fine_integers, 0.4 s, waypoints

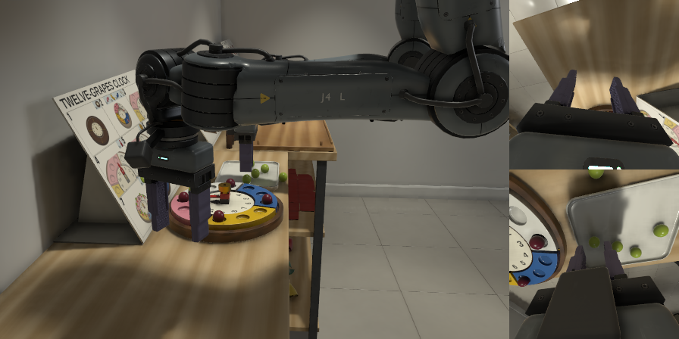R 373 -223 57, 0 0 -100, 26 -97 0, 35. L 300 250 122, 0 0 -100, 99 -16 0, 59. Base. Camera 14 746 403, 31 -89 -33, -94 -33 0
37272,-22302,5663,-31136,-4142,-25,3454,29961,25042,12245,-23902,-20374,2,5928,0,0,0

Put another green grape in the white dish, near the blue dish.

37263,-22287,2521,-31155,-4143,18,3454,29967,25048,12246,-23902,-20374,1,5928,0,2,1
